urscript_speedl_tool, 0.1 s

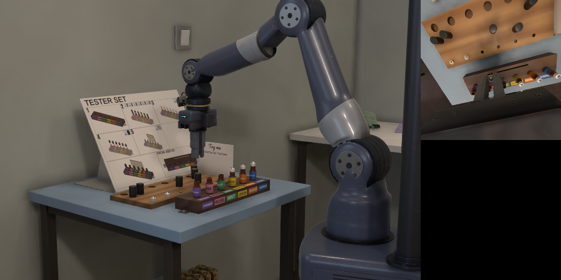R -35 310 1639, -1 100 0, 62 1 78, 12. Base. Camera 1240, 0 16 99, 100 0 0

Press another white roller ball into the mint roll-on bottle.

speedl(in_tool([-0.168, 0.057, -0.003, -0.03, -0.02, 0.05]), a=5)
rq_move(255)
set_base([0.000, 0.000, 0.00])
